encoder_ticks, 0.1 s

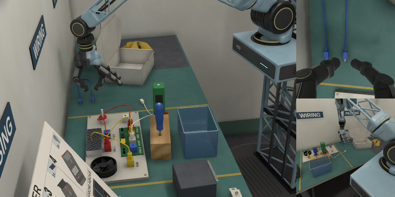R joints -6 55 -33 84 35 52 149, 805 -202 71, 0 0 -100, -99 13 0, 22, tips 0 -24 176, 30 125 157, 0 22 178, -30 125 157. Torso joints 509. Base. Camera 1009 1405 893, -24 -84 -49, -95 30 -5
1985,2673,1669,3002,2444,2637,3742,22,0,-24,176,30,125,157,0,22,178,-30,125,157,509,0,0,2048

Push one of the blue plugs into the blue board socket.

1986,2678,1671,3002,2446,2633,3741,23,0,-25,176,30,125,157,0,22,178,-30,124,157,509,0,0,2048
